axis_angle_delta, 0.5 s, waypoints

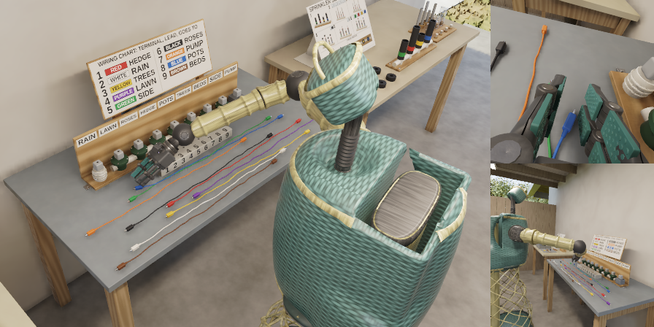R 814 -1 67, 28 79 -54, 94 -34 0, 28. Base. Camera -266 944 1355, 41 -64 -65, -82 -58 5

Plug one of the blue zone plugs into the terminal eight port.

position: -0.1 -0.3 -0.7; rotation: 0.52 -0.30 -0.80 24.5
base: 0.0 0.0 0.0
